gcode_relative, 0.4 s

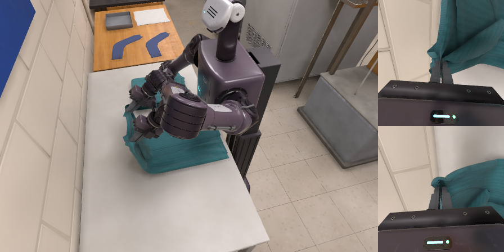R 452 -82 244, 72 0 -69, -69 0 -72, 4. L 451 97 244, 72 0 -69, -69 -1 -72, 3. Base. Camera 363 689 987, -15 -63 -76, -97 24 -1

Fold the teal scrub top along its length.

T1 G91 G1 X-12.5 Y0.0 Z6.5 A0.0 B-1.2 C0.0 S2.1
T2 G91 G1 X-12.8 Y-0.7 Z6.1 A0.4 B-1.6 C-0.3 S0.9
